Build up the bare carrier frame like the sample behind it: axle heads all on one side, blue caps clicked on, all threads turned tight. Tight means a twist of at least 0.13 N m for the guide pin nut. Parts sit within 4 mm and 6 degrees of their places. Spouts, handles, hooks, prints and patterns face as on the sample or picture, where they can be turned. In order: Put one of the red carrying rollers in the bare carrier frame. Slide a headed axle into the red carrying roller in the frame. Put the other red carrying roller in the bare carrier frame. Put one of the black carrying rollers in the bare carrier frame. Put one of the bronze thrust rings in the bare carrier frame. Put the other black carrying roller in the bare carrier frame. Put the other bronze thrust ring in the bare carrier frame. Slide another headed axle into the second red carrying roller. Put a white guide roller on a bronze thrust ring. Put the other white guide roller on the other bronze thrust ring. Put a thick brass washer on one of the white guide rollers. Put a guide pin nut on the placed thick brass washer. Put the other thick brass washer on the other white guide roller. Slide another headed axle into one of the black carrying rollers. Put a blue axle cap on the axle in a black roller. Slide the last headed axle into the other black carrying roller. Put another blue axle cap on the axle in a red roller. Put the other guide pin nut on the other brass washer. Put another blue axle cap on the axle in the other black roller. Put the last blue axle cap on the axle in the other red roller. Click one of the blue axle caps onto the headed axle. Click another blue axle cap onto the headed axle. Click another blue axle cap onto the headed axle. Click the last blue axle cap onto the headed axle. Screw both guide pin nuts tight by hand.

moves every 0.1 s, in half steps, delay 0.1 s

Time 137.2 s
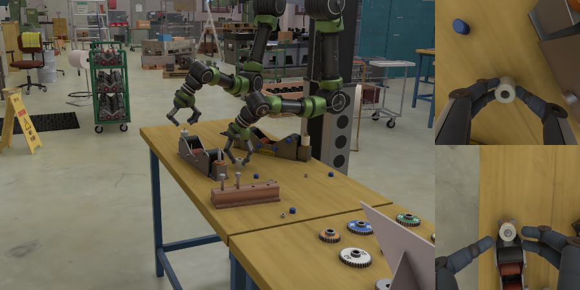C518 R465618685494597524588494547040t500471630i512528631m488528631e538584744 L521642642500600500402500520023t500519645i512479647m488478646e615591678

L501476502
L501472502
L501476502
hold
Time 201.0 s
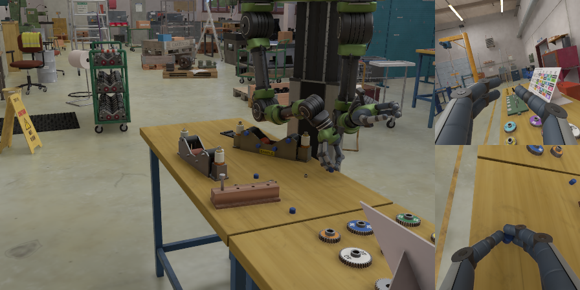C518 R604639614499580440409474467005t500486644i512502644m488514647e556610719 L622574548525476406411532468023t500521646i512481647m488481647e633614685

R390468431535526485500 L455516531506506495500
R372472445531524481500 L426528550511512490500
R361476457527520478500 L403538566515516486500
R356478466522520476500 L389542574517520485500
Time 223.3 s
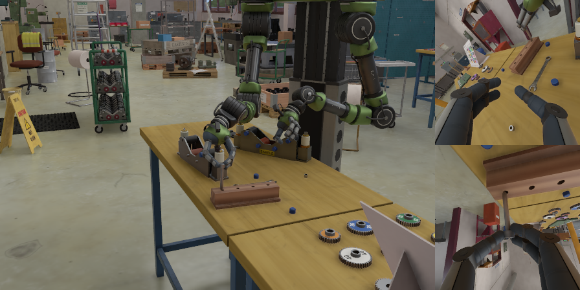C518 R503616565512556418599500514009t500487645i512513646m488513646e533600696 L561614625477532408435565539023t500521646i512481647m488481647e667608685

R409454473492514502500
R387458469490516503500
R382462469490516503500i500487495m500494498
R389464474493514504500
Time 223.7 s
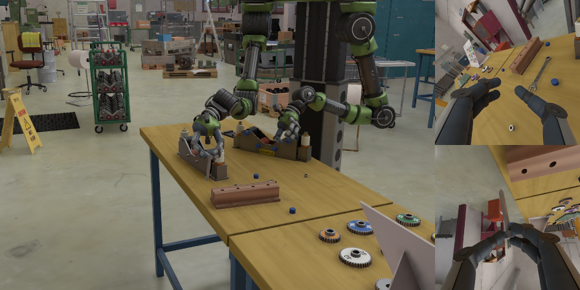C518 R493608562507554416600501510007t500488645i512514647m488510645e529596691 L562614625477532408435565539023t500521646i512481647m488481647e667608685

R410470480495510503500
R434476488496508502500
R459484493t500507497i500490496m500498499
R479490499498504501500t500508496m500497499
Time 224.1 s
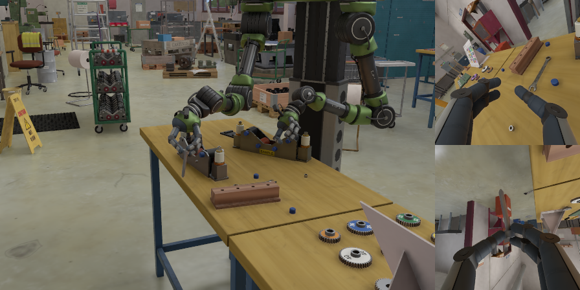C518 R475603557500550413600503502007t500488645i512514647m488510645e522589685 L561614625477532408435566539023t500521646i512481647m488481647e667608684

Rt500510496i500488495m500496499
Rt500511495i500487494m500495498
Rt500512495i500486494
Rm500494498
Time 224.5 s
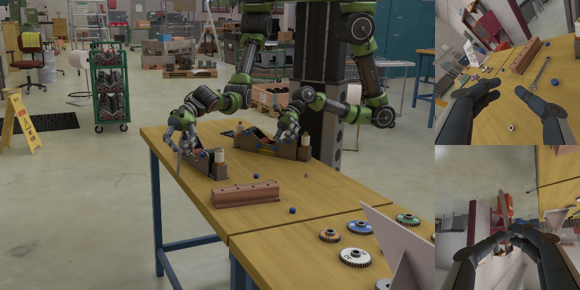C518 R472602556499549413600503500007t500488644i512514647m488510645e521588684 L561614625477532408435566539023t500521646i512481647m488481647e667608684

hold
B500503494
B501508484
B503515472
B504522461
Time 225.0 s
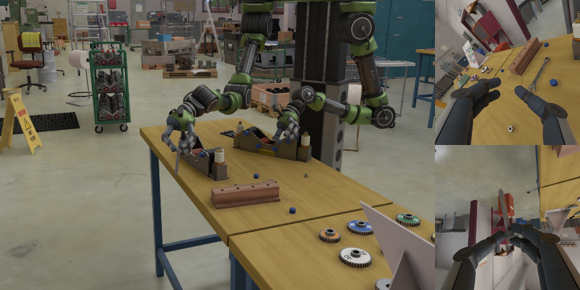C518 R469602558497549413600503498007t500488644i512514647m488510645e521588685 L560614625475532408436566540023t500521646i512481647m488481647e668608682

B505528450
B506532441
B508536433
B509539427
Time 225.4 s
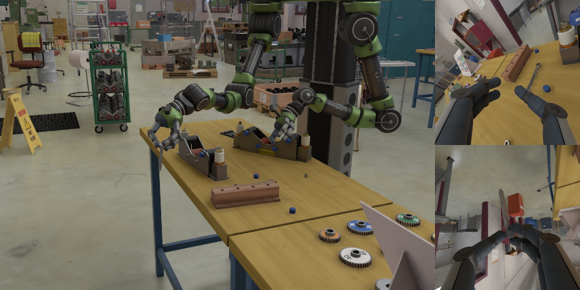C518 R455602569485549414599503485007t500488644i512514647m488510645e523588688 L554614623463532413442566548023t500521646i512481647m488481647e668608666

B509542421
B509543419
B510544417
Ri500485494m500495499 B510543418
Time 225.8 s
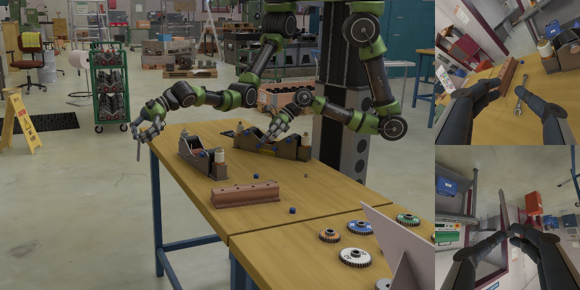C518 R434602591467549420593503463007t500488644i512514647m488510645e527588692 L543614622445532423454566560023t500521646i512481647m488481647e663608639

B510542420
B509540425
B508537431
B506533438
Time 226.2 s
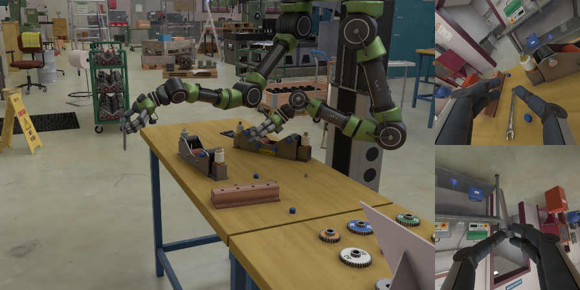C518 R418602618449549429582503443006t500488644i512514647m488509646e532588696 L531614624429532437469565569023t500521646i512481647m488481647e652608613

B505528447
B504523457
B503517468
B502511479
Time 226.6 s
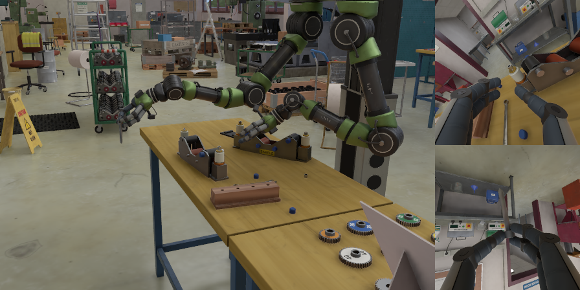C518 R411602638439549438572503431006t500488644i512514647m488509646e536588698 L524614626420532449480565573023t500521646i512481647m488481647e641608596

hold
hold
hold
hold
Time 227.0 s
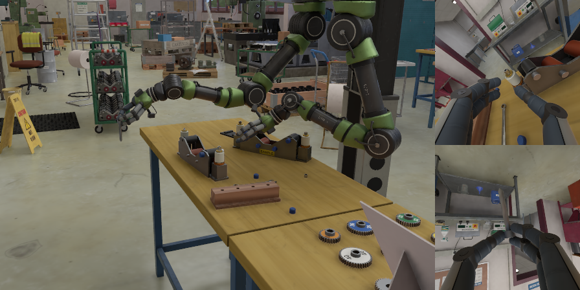C518 R410602644437549441570503428006t500488644i512514647m488509646e536588698 L522614627418532452483565574023t500521646i512481647m488481647e638608593

hold
hold
R507500501496502497500i500485493m500496498 L498504487503496501500t500503500i500496500m500496500
R513502505490506494500 L496508473504492503500t500504500m500495500
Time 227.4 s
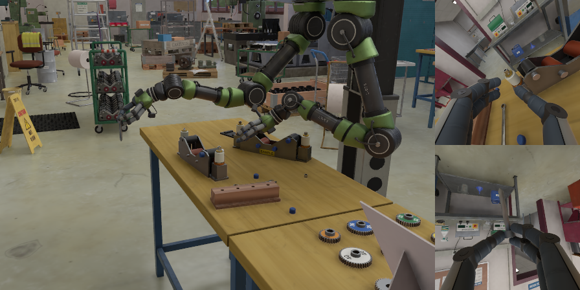C518 R410602644437549441570503428006t500488644i512514647m488509646e536588698 L522614628418532452483566574023t500521646i512481647m488481647e638608593

R524504508481512489500 L490518447510484506500t500504500
R533508508471518483500 L484526421513478509500
R540508509465522479500 L479534399517470512500
R543510510464524477500 L477540389518466514500
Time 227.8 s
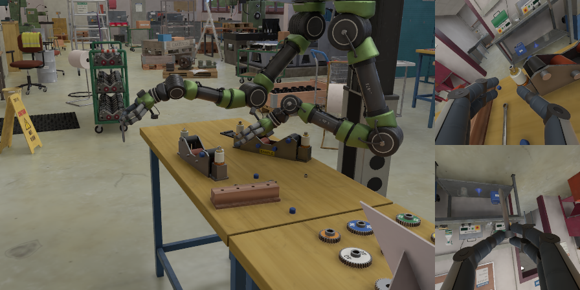C518 R413603644436548440566493425006t500488644i512513646m488509646e538590698 L520617620421532448476562575031t500525646i512477647m488476647e642607595

R546512511463524476500 L473546386520464514500
R546512511463524476500 L468550389521464516500
R547512510461524475500 L460554395524464517500
R547510510462524476500 L451556406524466517500
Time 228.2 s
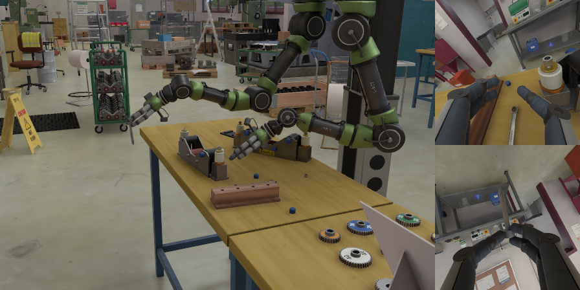C518 R420605646434544439552469421006t500488644i512513646m488509646e543594700 L516624602429533437457551575032t500525646i512477647m488476647e646607606

R547510510462524476500 L445556429523470515500
R548510512463524476500 L442550450520476514500
R548510512463526474500 L451540473516484510500
R550508511463526474500 L464526486512490507500
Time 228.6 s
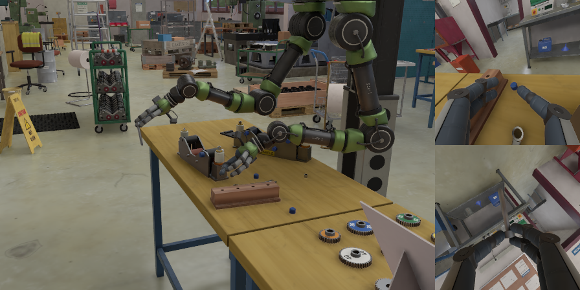C518 R427607648431540440536446424006t500488644i512513646m488509646e548598702 L507634588438536430440536571032t500525646i512477647m488476647e639610613

R550506511463526476500 L480514496
R551508513463526476500
R551506513463526476500
R551508513464526473500i500484492m500497499
